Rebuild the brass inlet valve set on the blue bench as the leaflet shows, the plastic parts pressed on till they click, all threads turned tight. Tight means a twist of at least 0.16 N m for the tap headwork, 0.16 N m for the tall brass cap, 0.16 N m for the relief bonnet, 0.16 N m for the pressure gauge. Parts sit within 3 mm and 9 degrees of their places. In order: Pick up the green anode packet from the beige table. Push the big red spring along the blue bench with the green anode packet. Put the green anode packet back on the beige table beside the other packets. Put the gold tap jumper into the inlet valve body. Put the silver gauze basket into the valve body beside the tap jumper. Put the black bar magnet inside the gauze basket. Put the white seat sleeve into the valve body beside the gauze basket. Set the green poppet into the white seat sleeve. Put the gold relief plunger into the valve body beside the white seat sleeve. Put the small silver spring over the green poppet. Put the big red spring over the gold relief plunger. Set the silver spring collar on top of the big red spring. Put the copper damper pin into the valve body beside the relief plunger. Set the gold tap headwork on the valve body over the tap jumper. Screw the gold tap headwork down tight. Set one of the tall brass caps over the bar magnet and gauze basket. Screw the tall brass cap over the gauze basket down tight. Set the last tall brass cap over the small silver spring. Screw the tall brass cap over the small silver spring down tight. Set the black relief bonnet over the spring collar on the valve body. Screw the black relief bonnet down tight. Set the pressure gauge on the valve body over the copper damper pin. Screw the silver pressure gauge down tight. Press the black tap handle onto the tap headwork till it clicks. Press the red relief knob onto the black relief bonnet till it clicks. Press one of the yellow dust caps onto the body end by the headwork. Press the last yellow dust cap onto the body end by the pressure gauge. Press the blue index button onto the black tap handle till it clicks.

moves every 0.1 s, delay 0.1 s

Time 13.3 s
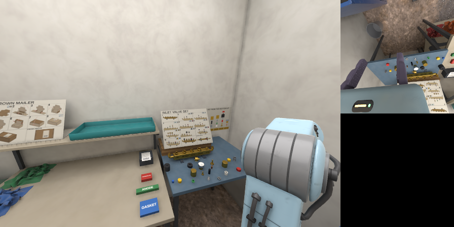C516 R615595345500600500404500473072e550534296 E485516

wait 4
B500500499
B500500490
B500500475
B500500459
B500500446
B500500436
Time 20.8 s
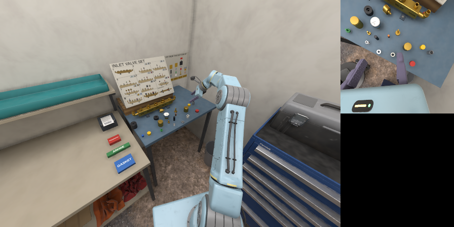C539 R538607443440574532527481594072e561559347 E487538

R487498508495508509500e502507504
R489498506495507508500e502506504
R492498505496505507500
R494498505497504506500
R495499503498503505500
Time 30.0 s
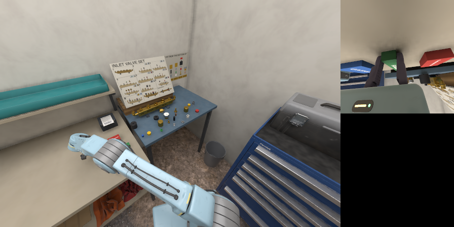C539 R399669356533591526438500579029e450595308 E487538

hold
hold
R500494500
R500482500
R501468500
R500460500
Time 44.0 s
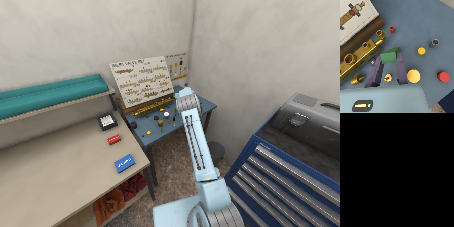C539 R526630476491559580599500511029e521575358 E487538

R500485499
R500472500499500500500
R500463501
R495465505505500500500
R488471511512500501500
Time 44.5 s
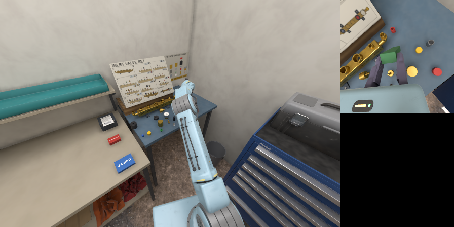C539 R526619476492564576599500510029e518575357 E487538

R483479516517499502500
R482485517518499502500
R485490514515500501500e507500502
R490493510511500501500e508500502
R493495506507500501500
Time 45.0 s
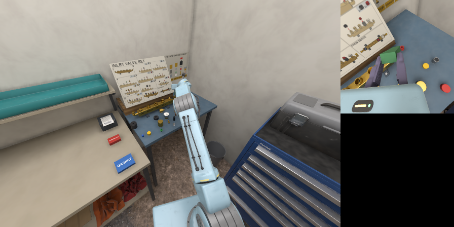C539 R518609483490542590599500511029e519573356 E487538

R496497505505500500500e502503502
R494498505506500500500e492507502
R492497506507500501500e485510502
R492495508508500501500e481515503
R490494509510499501500
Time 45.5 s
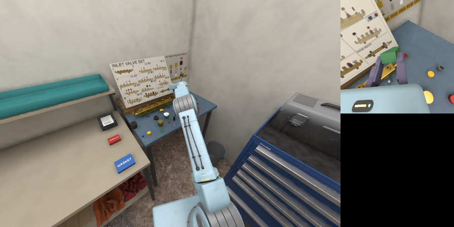C539 R514607485490531594599500511029e518576357 E487538

R490495510511500501500
R490497509510500501500
R492510506507500500500
R495518503504500500500
R498513501
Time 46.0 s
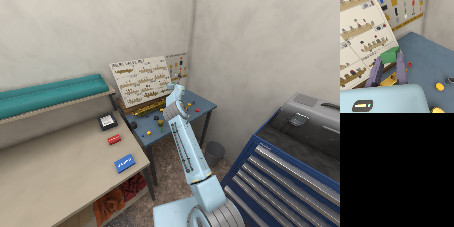C539 R510607490489516598599500511029e507588360 E487538

hold
hold
hold
hold
R500500500
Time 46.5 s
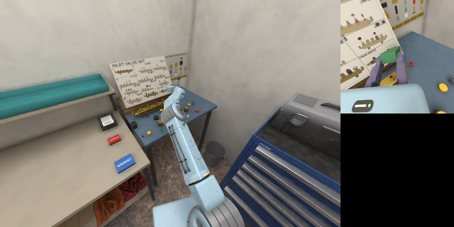C539 R509610490489514598599500511029e505591360 E487538

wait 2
R505498498498500500500
R510497496496500500500
R514504500495500499500
R515514506494500499500
R516520509493500500500
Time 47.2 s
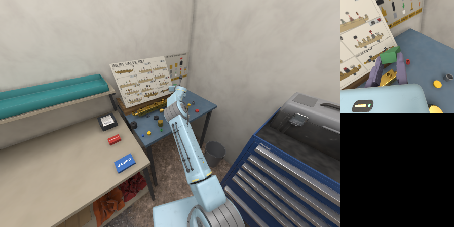C539 R513611490489520597599499511029e509587360 E487538

R516518508493500500500e529506510
R513518510494499500500e525514511
R511521512495499500500e518525512
R510523513495500499500e513535513
R507524513
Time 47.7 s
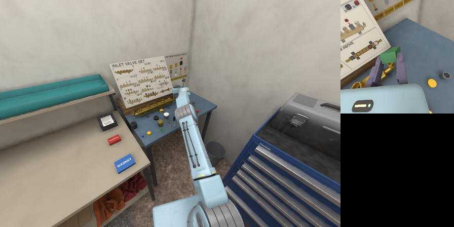C539 R521622496489531594599500512029e522594366 E487538

R502524512499500500500
R501519506
R501512498
R500503492
R499502489
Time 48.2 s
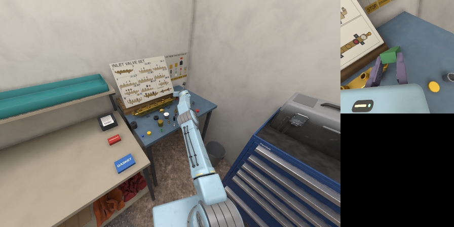C539 R522632498489533594599500512029e526607370 E487538

R499501487e490474493
R500501484
R501500482
R503500481
R502499480
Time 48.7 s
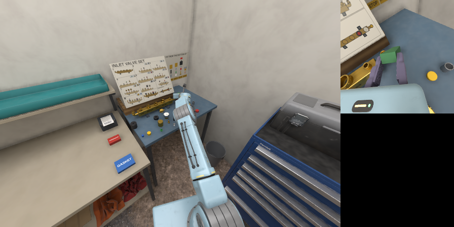C539 R523632490489533594599500512029e520594366 E487538

R502499481
R502500481
R502500481
R502500482
R502493488
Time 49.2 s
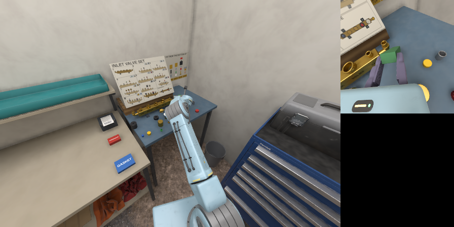C539 R524632480489533594599500512029e510586360 E487538

R501486497
R500481497497500500500
R501481490492500499500
R502485485489500499500
R502492484489500499500
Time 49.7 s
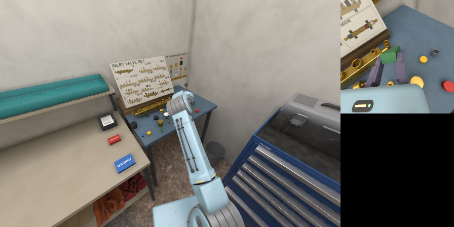C539 R524624475490540591599500512029e512576356 E487538

R501498484490500499500e514479490
R501499483490500500500e507484491
R502499484490500499500
R502499486491500499500
R501500491494500500500
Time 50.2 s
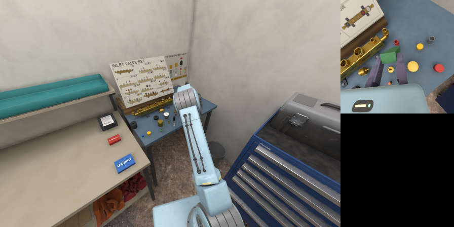C539 R525623466490557582599500512029e518565351 E487538

hold
hold
hold
hold
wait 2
R500487500
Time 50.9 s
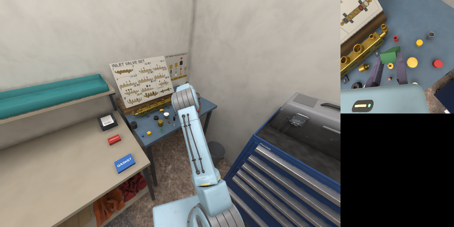C539 R526623465490560580599500512029e517564350 E487538

R499474499500500499500
R492467494499498497500
R484470488498495494500
R476482480496492491500
R469496474495489488500
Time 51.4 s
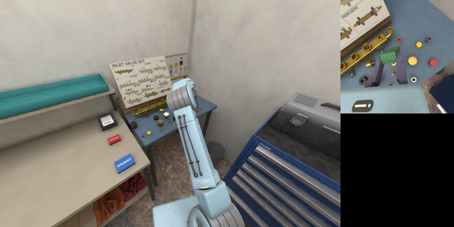C539 R521610461490562578598494517029e513560345 E487538

R465503473494488487500
R465503472494488486500
R465503471494488486500
R465503470494487487500
R465503471494487487500
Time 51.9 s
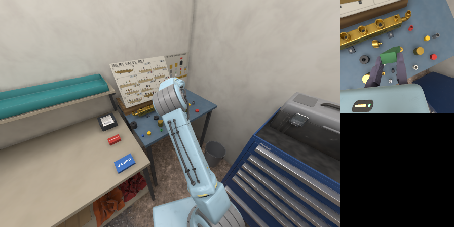C539 R503611445490572569588473540029e502554334 E487538

R466503472494488487500
R465503472494488486500
R466503472494488487500
R465503471493488487500
R465503471494488486500
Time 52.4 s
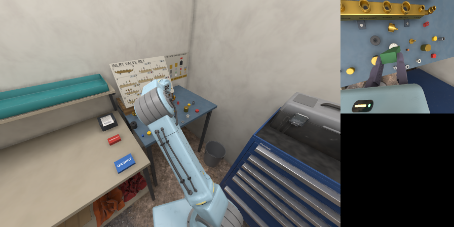C539 R485613430494581558567460562029e490552322 E487538

R466503472494488486500
R465503471494488487500
R466502471494488487500
R466503472494488486500
R466503472494488486500
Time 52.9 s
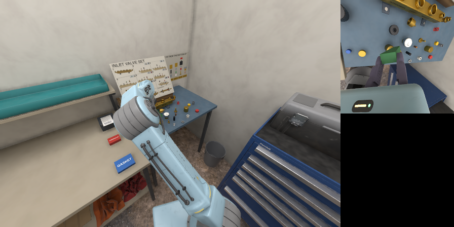C539 R467614414504587549539453579029e480553311 E487538

R465502472494487487500
R466502471494487487500
R466503472494488487500
R466502472494488487500
R466502472494488486500
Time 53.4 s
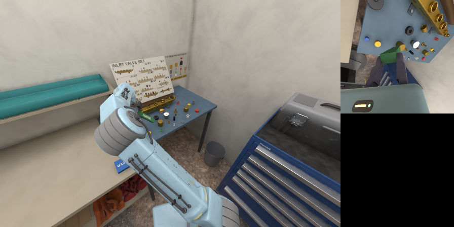C539 R448615398515589542508457590029e471557303 E487538

R467502472494488486500
R466502472494488486500
R467502472494488487500
R467502472494488487500
R467502473495488487500
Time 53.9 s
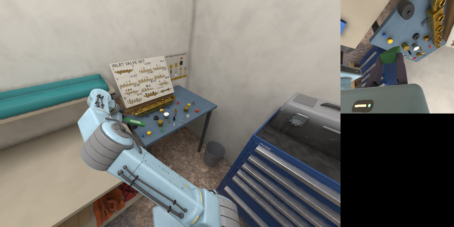C539 R431616382529588537476469592029e462564297 E487538

R466502472494488487500
R466502472494488487500
R468501474494488487500
R468502474495488487500
R470503476495489488500
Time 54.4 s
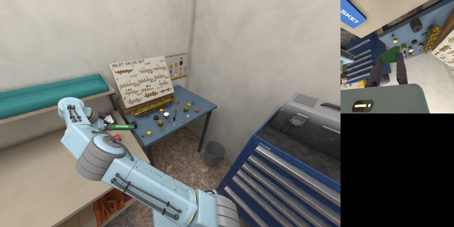C539 R413617367542583537450487586029e454575296 E487538

R476514480496491490500
R483530486497493492500
R489542492498496495500
R496548497
R500550500
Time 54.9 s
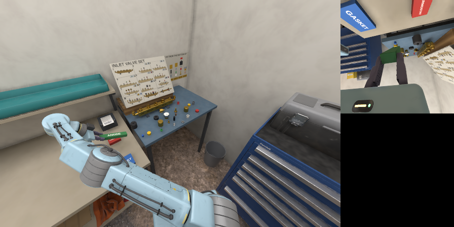C539 R403631358549578538439500579029e448591297 E487538

R500549500
R499546500
R499539499
R497532496
R494527495
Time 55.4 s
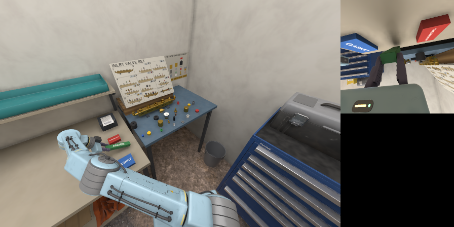C539 R403655358549579538439500579029e444600295 E487538

R494524495
R495523497
R496521498
R497520498
R498514499
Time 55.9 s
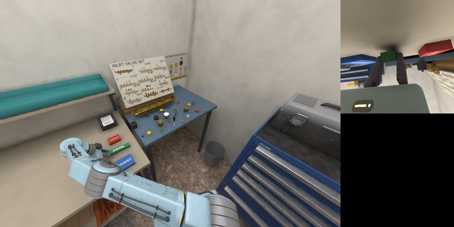C539 R400667356550578539439500579030e443610295 E487538

hold
hold
R499503501499500501513
R498503502
hold
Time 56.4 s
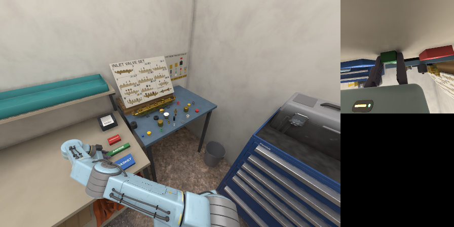C539 R400670356550578538439500579034e443612296 E487538

R498497502
R499487501
R500475501
R502464501500501501500
R507461505501503503486
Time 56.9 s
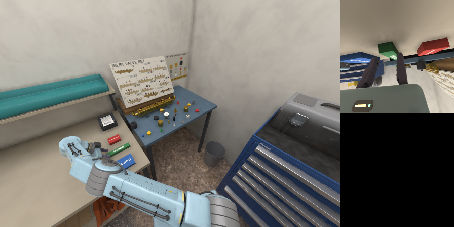C539 R399662357549579538439500579042e443610297 E487538

R518470511502507507500
R528482516503512510500
R532493519503514511500
R532496519503514512500
R532498519503514512500
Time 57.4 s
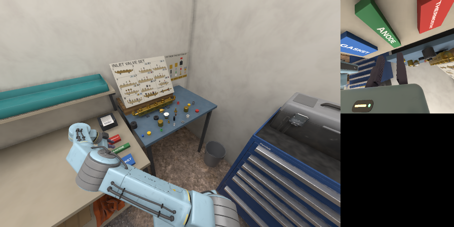C539 R411651364542585533455488589028e447591294 E487538

R533498520503515512500e510477502
R533498520503514512500
R532498520503514512500
R533498520503514512500
R532498520503514512500
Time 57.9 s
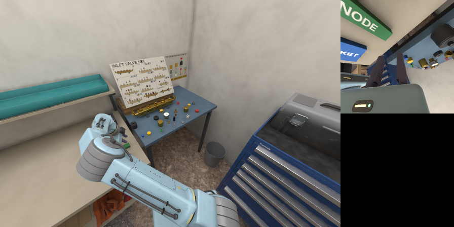C539 R429651375530591528485476596028e453578296 E487538

R532497519503514512500
R532498520503514512500
R532498520503514512500
R532498520503514511500
R532497520503514512500
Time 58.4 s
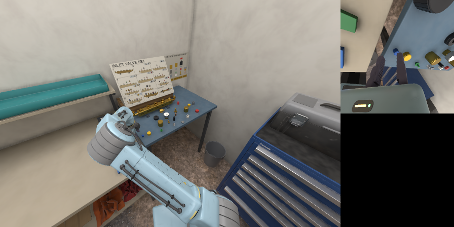C539 R446650386516595526516471594028e461568303 E487538

R532498521503514512500
R533497521503514512500
R532498520503514512500
R533497521503514512500
R532497521503514512500
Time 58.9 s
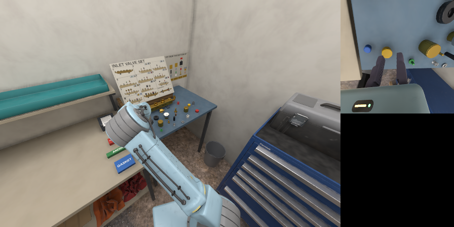C539 R463648398502596529547473584028e471561312 E487538

R532497521503514512500
R533497521503514512500
R533498521503514512500
R533498521503514512500
R532497521503514512500
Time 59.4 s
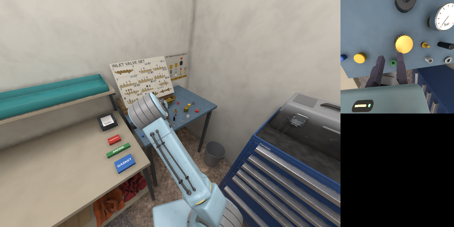C539 R481647410489593535573483567028e484556323 E487538

R533496521503514512500
R532497521503514512500
R531499520503513511500
R522508514503509508500
R512516507502505505500
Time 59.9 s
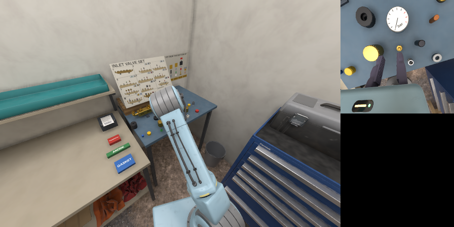C539 R498646421480588544589498545028e499554333 E487538

R504513503
R501505501
hold
hold
hold
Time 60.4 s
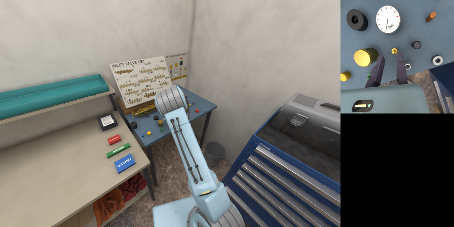C539 R500651422478587545590500543028e502556336 E487538

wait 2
R496505503500500500492
R493510506
R494514505
R498513502500500500491
R499509500
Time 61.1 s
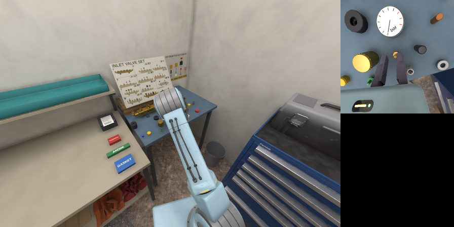C539 R497654424478587545590500543020e501559338 E487538

hold
R498500499
R499499499500500500488
hold
R500500500
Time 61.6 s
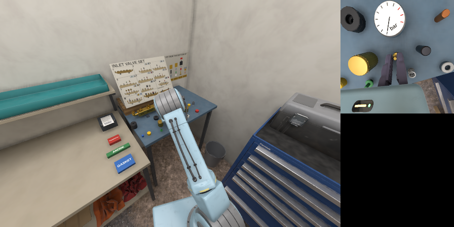C539 R497656424479587545590500543007e501560339 E487538

hold
R500498500
R500489500
R497479501
R485474506
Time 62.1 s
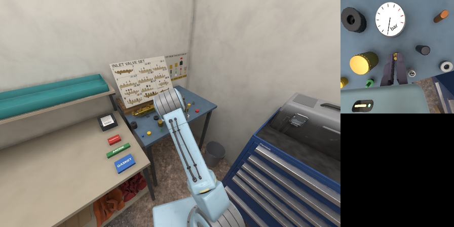C539 R497655424479587545590500543006e501559338 E487538

R471476511500499500500
R461481514500498499500
R457485515500498500500
R453487517500498500500
R453488517
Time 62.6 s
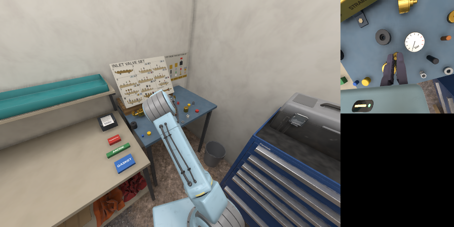C539 R481643429478587544589500545006e491562334 E487538

R453488517501498500500
R454487516
R455487517500498500500
R454487517500498500500
R462490515500498500500
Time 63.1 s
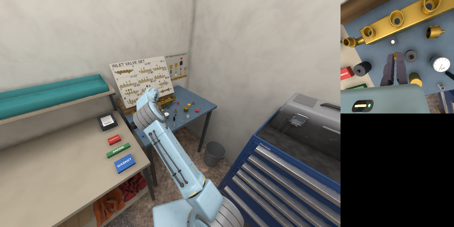C539 R455636438477587544588500548006e481575338 E487538

R467491511
R472492510501499501500
R478501508501499501500
R485511506
R492511503500499500500
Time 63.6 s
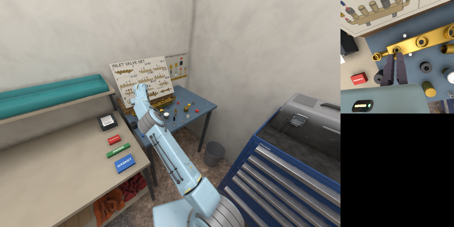C539 R438632444475587543587500550006e481591346 E487538

R497504501
hold
hold
hold
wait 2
R502503500
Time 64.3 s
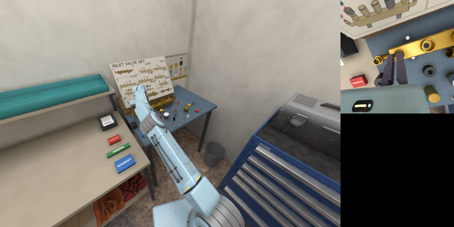C539 R436635445475587543586500550006e481595348 E487538

R503507500
R502510500
R501511500
R500512500
R499513499
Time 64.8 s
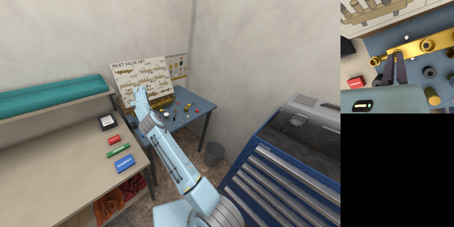C539 R437638445475587543586500550006e480594347 E487538

R500505499
R500502499
hold
hold
R500502500499500500510
R500502500499500500508
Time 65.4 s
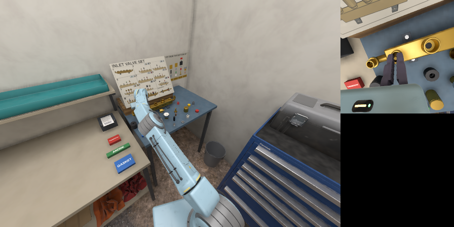C539 R437641445475586544586500550006e480595347 E487538

hold
R497502498
R498502498500500500506
R498502499
R499496499
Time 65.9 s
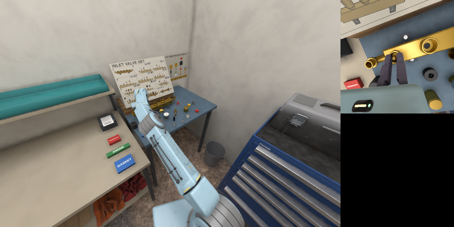C539 R438641445475586544586499550011e480595347 E487538

R499485499
R508480503500501501500
R528487511502504501500
R543497516504506501525
R548502518505507501500
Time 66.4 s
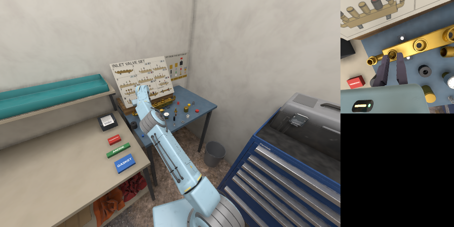C539 R443635447476586545588500548017e482591347 E487538

R551505519505507501500
R551506519505507501500
R550505518505507501500
R550505518506507500500
R552506519506508501500e515500509
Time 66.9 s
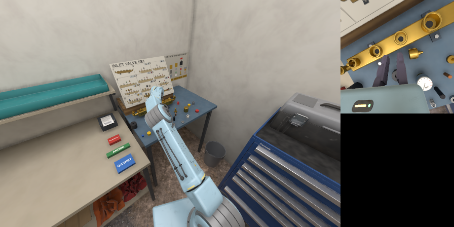C539 R469637457480581556593498536018e489584349 E487538

R550505519505507501500e519502511
R550506519505507501500e521503512
R552505519505507501500
R551506518505507501500
R550506518505507501500
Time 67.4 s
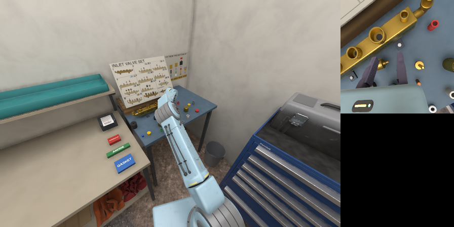C539 R497640468487574566597497523042e500585356 E487538

R551506518505507501500
R551505519506507501500
R550505518506507501500
R550506518505507501500
R551505519505508501500
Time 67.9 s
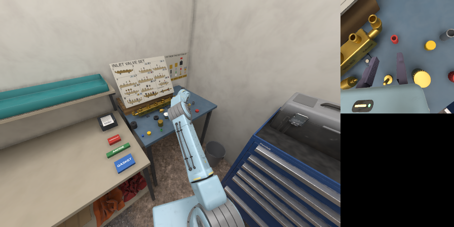C539 R524643479495567574600497509042e515590363 E487538

R551505518505507501500
R550505518506507500500
R552505518506507501500
R544508516505506501500
R531510511503504500500
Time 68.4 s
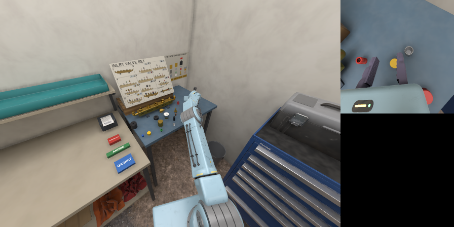C539 R552646489505560580600499495042e533603370 E487538

R516509506502502500500
R507505503
hold
hold
hold
